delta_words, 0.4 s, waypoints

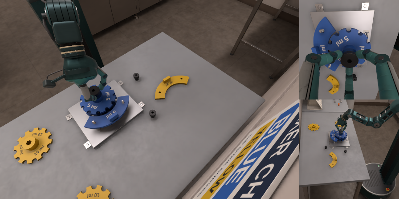R -210 451 317, 0 100 1, -16 -1 99, 36, tips 0 -27 151, 22 13 151, -23 13 152. Base. Camera 575, -3 85 53, 100 3 0

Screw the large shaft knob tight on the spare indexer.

R cw 45 close 18t500525486i465480474m537479473 B500500500
